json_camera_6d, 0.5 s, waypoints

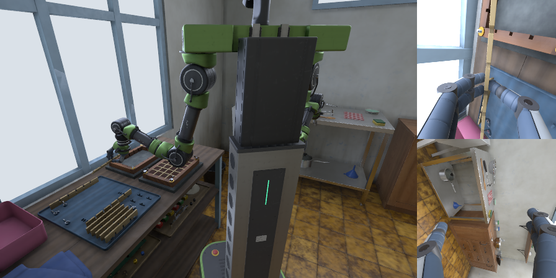R 729 -169 1402, 61 -5 79, 17 -97 -19, 126, tips 0 -75 146, 12 74 147, -12 74 147. L -541 114 1198, -65 58 50, 69 73 5, 1, tips 0 10 145, 12 -9 146, -12 -8 147. Base. Camera 721, -1 -92 -40
{"right": {"position": [0.729, -0.169, 1.402], "rotation": [-0.778, -0.249, 0.577, 0.169, -0.967, -0.190], "gripper": 0.126, "thumb": [0.000, -0.075, 0.146], "index": [0.012, 0.074, 0.147], "middle": [-0.012, 0.074, 0.147]}, "left": {"position": [-0.541, 0.114, 1.198], "rotation": [0.331, -0.375, 0.866, 0.687, 0.725, 0.052], "gripper": 0.001, "thumb": [0.000, 0.010, 0.145], "index": [0.012, -0.009, 0.146], "middle": [-0.012, -0.008, 0.147]}, "base": [0.000, 0.000, 0.000]}

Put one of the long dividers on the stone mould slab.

{"right": {"position": [0.729, -0.168, 1.403], "rotation": [-0.778, -0.249, 0.577, 0.169, -0.967, -0.190], "gripper": 0.126, "thumb": [0.000, -0.075, 0.146], "index": [0.012, 0.074, 0.147], "middle": [-0.012, 0.074, 0.147]}, "left": {"position": [-0.531, 0.086, 1.259], "rotation": [0.849, 0.308, 0.430, 0.104, 0.700, -0.707], "gripper": 0.000, "thumb": [0.000, 0.000, 0.141], "index": [0.012, -0.001, 0.143], "middle": [-0.012, -0.001, 0.143]}, "base": [0.000, 0.000, 0.000]}
